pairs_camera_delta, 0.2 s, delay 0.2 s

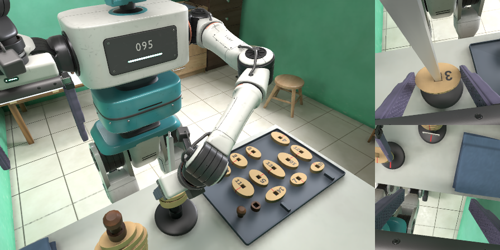R -271 41 478, 2 80 60, -84 34 -42, 128. L -38 167 673, -28 38 88, 85 -33 41, 87. Base. Camera 672, -2 -80 -60

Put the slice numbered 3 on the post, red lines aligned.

R: position x=+0 y=+0 z=+0 | L: position x=+0 y=+3 z=+2 rotation rx=-0.1 ry=+0.3 rz=-0.3 grip=+15 | base forward=+0 left=+0 turn_left=+0.0
